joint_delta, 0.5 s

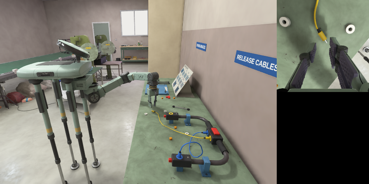R joints -36 108 80 87 72 101 18, 752 -99 66, 0 0 -100, -96 -29 0, 30. Torso joints 544. Base. Camera 605 -1258 633, 2 93 -36, 100 -3 -2

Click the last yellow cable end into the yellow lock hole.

R522507532483498473302500 B500500500
